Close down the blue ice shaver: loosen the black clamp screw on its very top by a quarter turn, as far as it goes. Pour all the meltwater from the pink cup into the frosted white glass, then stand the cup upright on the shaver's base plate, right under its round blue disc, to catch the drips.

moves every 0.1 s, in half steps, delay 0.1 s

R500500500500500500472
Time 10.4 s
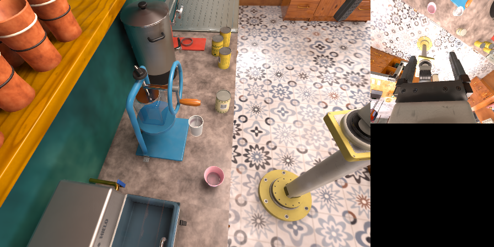C558 R553535303478598501455489588068

R493502502502498500500
R484506506504492499500
R466512512511482497500
R446520519517472496500
R425524528523460498500
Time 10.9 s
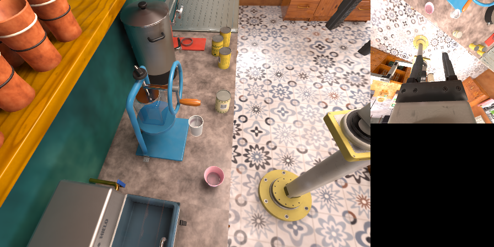C558 R546538306479598506444483581040

R408522536529450501500
R399520540533442500500
R398518542535440501500
R398520542535440501500
R398522542535440499500
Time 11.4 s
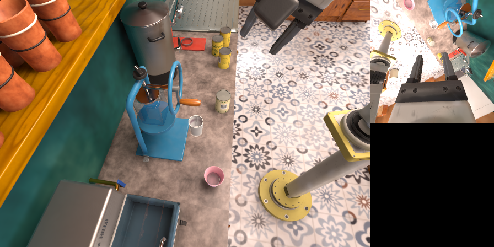C558 R520543316472593522413466535040

R401526541536442495500
R402534543535444492500
R405542542534446488500
R407550542535450486500
R413560542531454485500
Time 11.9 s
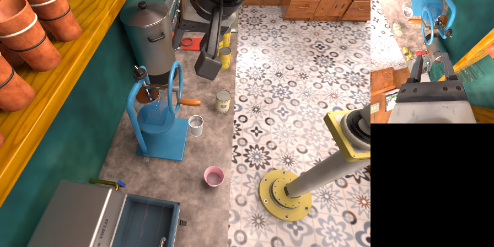C558 R493553327465587535407472477040

R419566541529458485500
R426570541525464484500
R432574538521468483500
R442570535517476484500
R453560529514482487500
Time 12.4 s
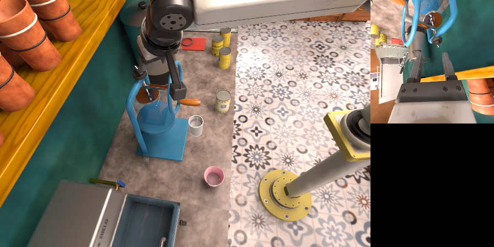C558 R474572338466584542417494445040

R465544522508488492500
R476526514503494495500
R486512507
R493504502
hold
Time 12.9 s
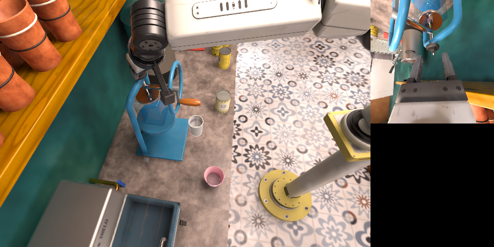C558 R468579341468584543420500440040

hold
R500500502502500500492
R494504509
R487510517
R478518529
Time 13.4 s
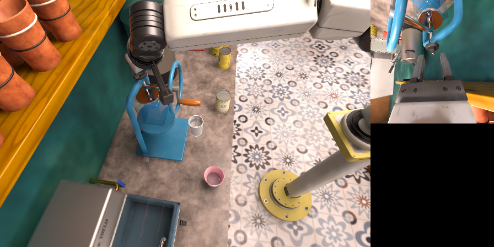C558 R467580343468584544420501440032

R474522537
R477524535500502500500
R481526526
R487522517
R492516508
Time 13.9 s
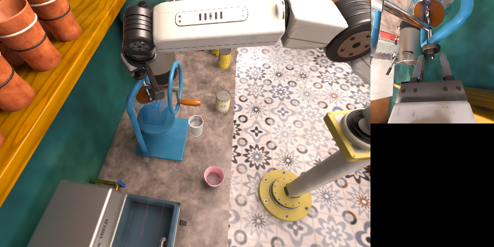C558 R461586351468584544419501441032

R497508503
hold
hold
R500500500500500500468
hold
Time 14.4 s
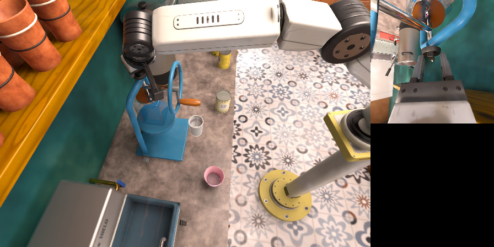C558 R461587351468584544419501441029

hold
hold
hold
hold
R496500499500488500500
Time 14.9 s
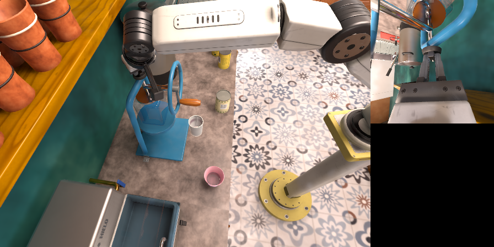C558 R461587352469584545419501442012

R496500499500478500500
R496500499500468502500
R498500500500462502500
R498500500500460500500
R498500500500460500500
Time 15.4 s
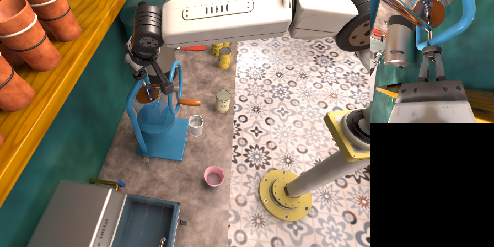C558 R461587351458584534437500422012

R498500500500458500500
R498500500500458500500
R498500500500460500500
R498500500500460500500
R498500500500460500500
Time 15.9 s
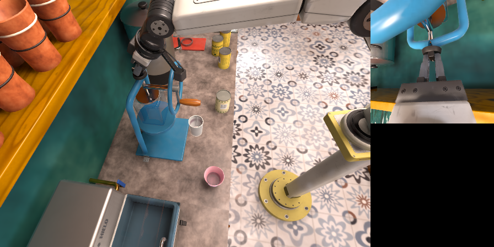C558 R461587351448584517469500405012

R498500500500460500500
R498500500500458500500
R498500500500458500500
R498500500500460500500
R498500501500460500500
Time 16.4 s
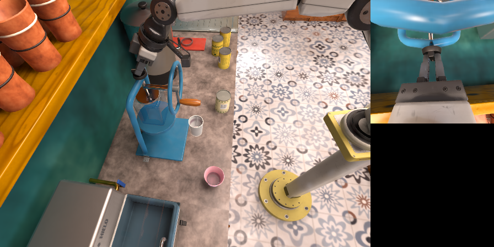C558 R461587351445584498504500400012

R498500501500460500500
R498500501500460500500
R498500501500460500500
R498500501500460500500
R498500501500460500500
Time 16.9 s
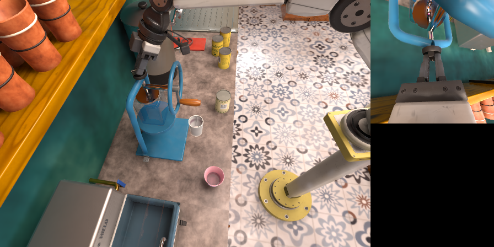C558 R461587351450584478539500408012

R498500501500460500500
R500500502500462500500
R500500502500466500500
R499500504500474500500
R499500504502480500500
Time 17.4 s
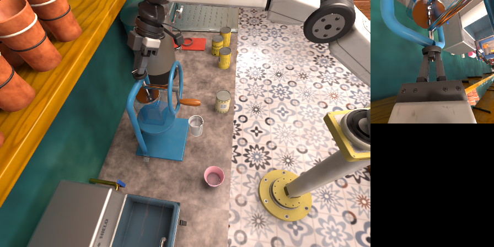C558 R461587351458584464564499423014

R499500504502486500500
hold
hold
R499500504502496500516
hold
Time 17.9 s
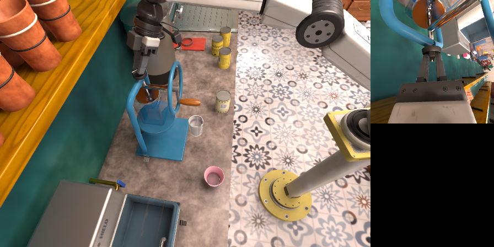C558 R461587351459584463567500426028

hold
hold
R502500500
R505492503
R509482506
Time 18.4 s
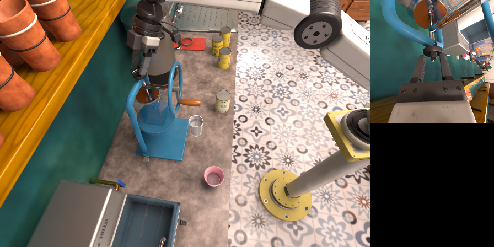C558 R461586352460584463568500427030

R519466505
R528456497
R526466463500504500500
R518488428500508498500
R518506406502510500500
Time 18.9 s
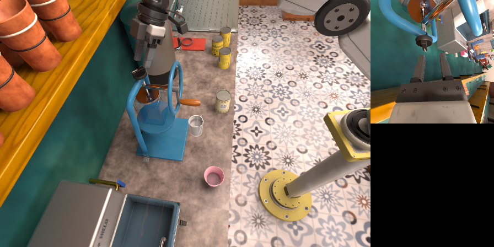C558 R467579345459584464566500425030

R520520400501514502500
R523536401503518503500
R528550406505520505500
R534562416504520507500
R538572425504520509500
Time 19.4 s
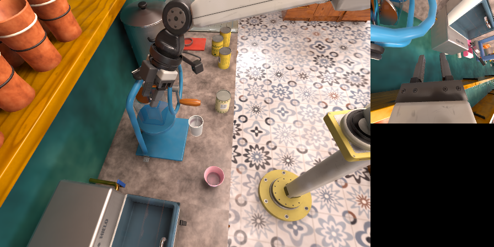C558 R473589319451583474553505415030

R541580436505522512500
R547584446505522512500
R550588457503518513500
R553590464503516513500
R555590469503514513500
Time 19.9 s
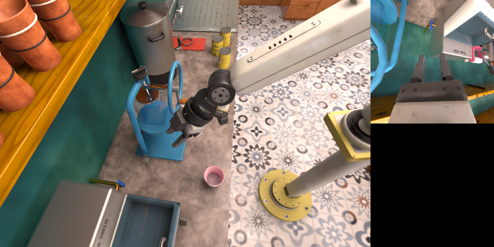C558 R486612306438577487536514408030

R557590471503512513500
R561590479501510513500
R565588481499508510500
R567586480499504510500
R569584482500502508500
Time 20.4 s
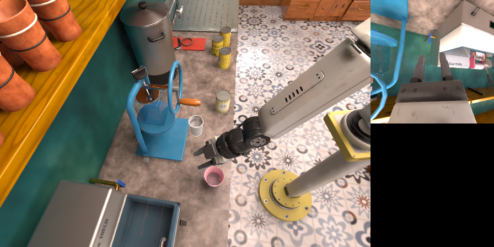C558 R503636299429570493526518405030

R568586484499500506500
R568588484499500506500
R559588486497498503500
R544586489
R525570492498498500500
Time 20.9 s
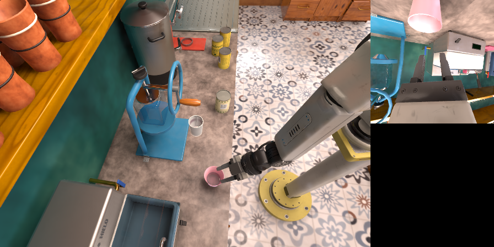C558 R519659296426567492526517405030

R507548496
R498524500
hold
hold
hold
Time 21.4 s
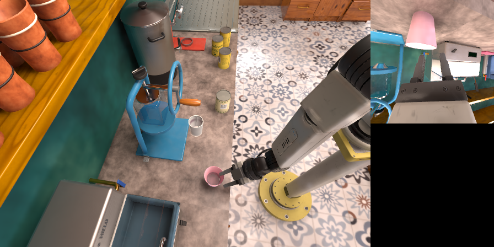C558 R520666295427567491527517405030

R500500500
R498502500500500502500
R492510498498498508500
R484518498497496514500
R474528495495496521500
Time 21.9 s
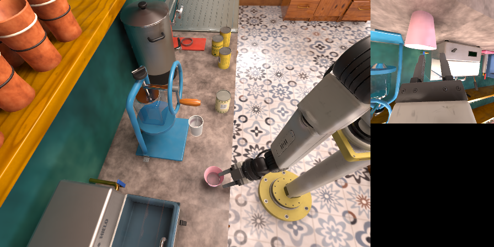C558 R518668295423563489527517405030

R469534494494496523500
R470536496494498515500
R474530495
R480520497
R488512497
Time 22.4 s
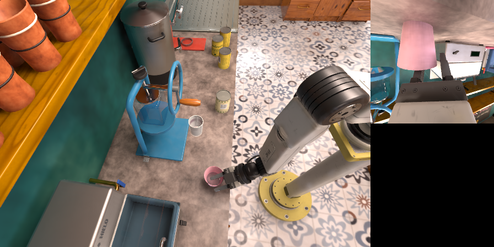C558 R511676294417554486527516405030

R496506499
R498502500
R500500500500500500496
R500500500
R500500500500500500496
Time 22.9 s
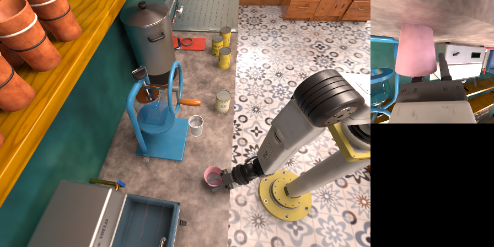C558 R511677293417554486527516405026

hold
R500500500500500500496
hold
R500500500500500500496
hold
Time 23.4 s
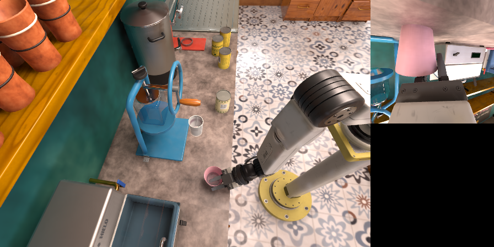C558 R511677293417554486527516405016

R500500500500500500496
hold
R500500500500500500496
hold
hold
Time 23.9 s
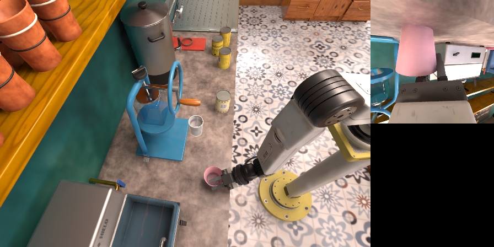C558 R511677294417554486527516405015

R500492500500500500505
R500480500
R497462503500502500500
R495446513500506500500
R483440535500516500500
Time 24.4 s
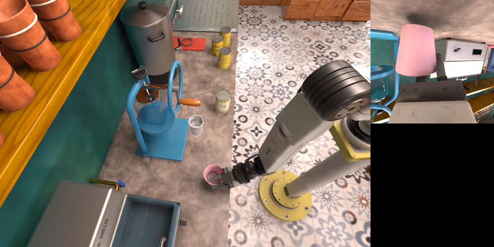C558 R510669295417554487525516405015

R472446555500526500500
R466458570502532500500
R462470577502536500500
R461476581500538500500
R461478579500538500500
